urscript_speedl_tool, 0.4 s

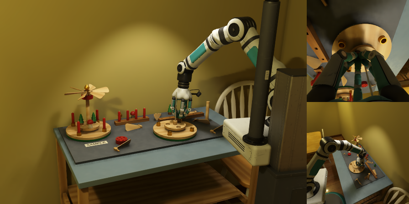R 154 675 1751, -8 99 -13, -55 -15 -82, 17, tips 0 -15 146, 15 -5 146, 10 13 146, -10 14 147, -16 -5 146. Base. Camera 772, 1 33 95, 100 -2 0

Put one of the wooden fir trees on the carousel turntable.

speedl(in_tool([0.000, -0.006, 0.022, 0.00, 0.00, 0.00]), a=5)
rq_move(252)
set_thumb([0.000, 0.000, 0.000])
set_index([0.000, 0.000, 0.000])
set_middle([0.000, 0.000, 0.000])
set_ring([0.000, 0.000, 0.000])
set_little([0.000, 0.000, 0.000])
set_base([0.000, 0.000, 0.000])
